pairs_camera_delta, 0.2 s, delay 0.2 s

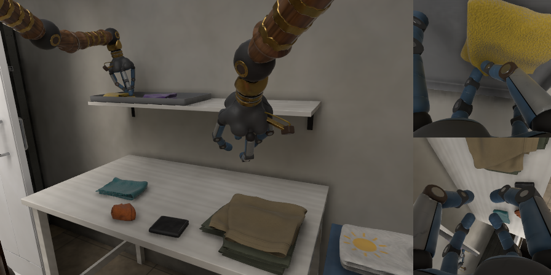R 95 19 769, 0 61 80, -99 11 -8, 46, tips 0 -33 179, 33 0 179, 0 33 179, -33 0 179. L -423 -256 1502, 21 91 36, -92 31 -25, 2, tips 0 10 181, 116 0 177, 1 -11 184, -124 0 174. Base. Camera 545, -3 -97 -25

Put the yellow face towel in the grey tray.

R: position x=+0 y=+0 z=+0 grip=+1 thumb thumb_x=+0 thumb_y=+0 thumb_z=+0 index index_x=+0 index_y=+0 index_z=+0 middle middle_x=+0 middle_y=+0 middle_z=+0 ring ring_x=-1 ring_y=+0 ring_z=+0 | L: position x=+3 y=-2 z=+1 rotation rx=-0.1 ry=+0.1 rz=+0.0 grip=-2 thumb thumb_x=+0 thumb_y=-3 thumb_z=-5 index index_x=+8 index_y=+0 index_z=-5 middle middle_x=-1 middle_y=+10 middle_z=-8 ring ring_x=-6 ring_y=+0 ring_z=-4 | base forward=+0 left=+0 turn_left=+0.0
